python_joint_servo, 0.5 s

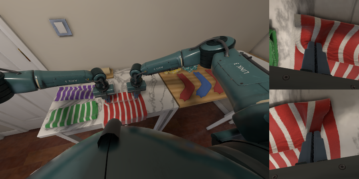R joints 92 24 -117 92 -89 64 -113, 462 -98 867, 0 0 -100, 0 -100 0, 2. L joints 87 25 -109 91 -93 69 -112, 465 86 867, 0 -1 -100, 0 -100 1, 2. Torso joints 428. Base. Head -11 49. Camera 106 -16 1353, 65 -13 -75, -20 -98 0
right.servo_j([1.611, 0.423, -2.038, 1.613, -1.546, 1.118, -1.970])
right.gripper.move(0.002)
left.servo_j([1.515, 0.428, -1.903, 1.587, -1.627, 1.204, -1.962])
left.gripper.move(0.002)
torso.move(0.428)
base.move(0.000, 0.000, 0.000)
head.move(-0.200, 0.850)

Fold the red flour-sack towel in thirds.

right.servo_j([1.667, 0.453, -2.028, 1.691, -1.526, 1.149, -1.937])
right.gripper.move(0.004)
left.servo_j([1.576, 0.451, -1.901, 1.668, -1.596, 1.231, -1.919])
left.gripper.move(0.003)
